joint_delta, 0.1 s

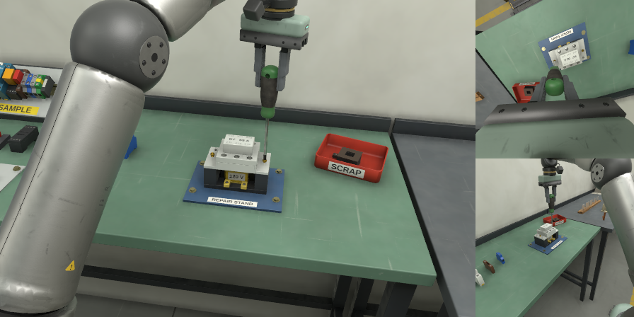R joints 22 32 -4 53 1 96 -9, 575 -233 240, -1 0 -100, 27 96 -1, 31. Torso joints 416. Camera -161 -262 535, 84 9 -54, 14 -99 4

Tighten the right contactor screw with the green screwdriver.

R473503446502533492784491
